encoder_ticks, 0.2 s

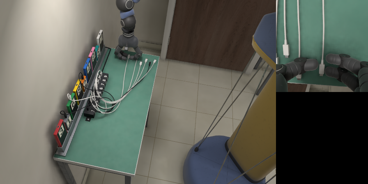R joints 5 77 -39 99 -59 -18 134, 459 -662 802, -1 1 -100, 82 -57 -1, 14, tips 0 -19 159, 15 17 160, -15 17 160. Torso joints 928. Base. Camera 896 324 1889, -28 -54 -79, -91 41 4
2107,2919,1605,3171,1377,1843,3573,14,0,-19,159,15,17,160,-15,17,160,928,0,0,2048

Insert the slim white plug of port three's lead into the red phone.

2106,2916,1604,3167,1380,1842,3570,14,0,-19,159,15,17,160,-15,18,160,928,0,0,2048
